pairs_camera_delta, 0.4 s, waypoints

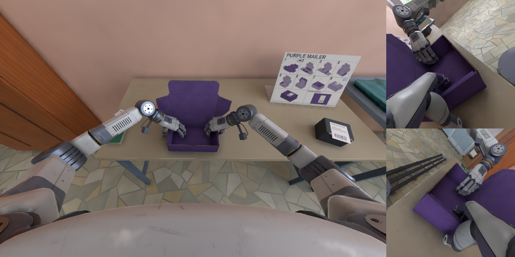R 117 32 716, -3 47 88, -100 -5 -1, 30, tips 16 27 124, 21 72 126, 4 72 126, -13 71 121, -28 68 109. L -111 38 717, -2 57 82, -100 -4 1, 92, tips 15 6 124, 21 -100 125, 4 -102 125, -13 -101 121, -28 -99 105. Base. Head 0 54. Camera 1402, 0 -58 -81

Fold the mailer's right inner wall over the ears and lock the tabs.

R: position x=+1 y=+4 z=+0 rotation rx=-3.0 ry=+3.7 rz=-2.2 thumb thumb_x=+0 thumb_y=+0 thumb_z=+0 index index_x=-1 index_y=+0 index_z=+0 middle middle_x=+0 middle_y=-1 middle_z=+0 ring ring_x=+0 ring_y=+0 ring_z=+0 little little_x=+0 little_y=+0 little_z=+0 | L: position x=-3 y=+7 z=+7 rotation rx=-0.5 ry=-1.6 rz=+1.3 grip=-3 thumb thumb_x=+1 thumb_y=+0 thumb_z=+0 index index_x=+0 index_y=+0 index_z=+0 middle middle_x=+0 middle_y=+6 middle_z=+2 little little_x=+0 little_y=-1 little_z=-1 | head pan=-0.1 tilt=-0.1
